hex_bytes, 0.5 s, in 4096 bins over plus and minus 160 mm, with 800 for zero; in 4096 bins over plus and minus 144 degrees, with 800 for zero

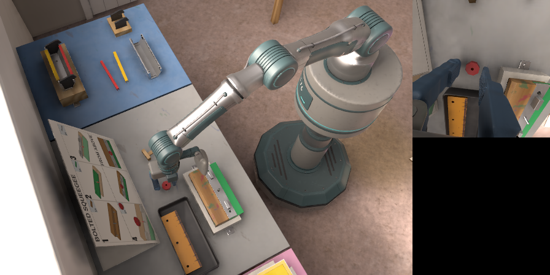R -104 1222 481, 0 100 0, 95 0 30, 42. Base. Camera 2111, 1 88 47, 100 -1 0

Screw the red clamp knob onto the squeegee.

8007F086F800800800891800800800
